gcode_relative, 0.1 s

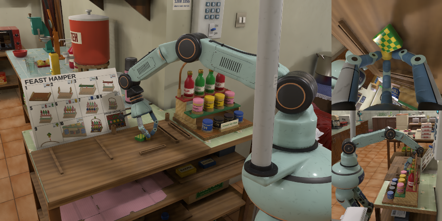R 464 224 37, -49 -12 -86, 55 -81 -19, 17, tips 0 -20 146, 18 10 146, -8 4 142. Base. Camera -483 810 634, 75 -53 -40, -56 -82 3

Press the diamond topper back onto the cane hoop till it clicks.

G91 G1 X-0.1 Y0.0 Z-0.7 A0.0 B0.0 C0.0 S1.7
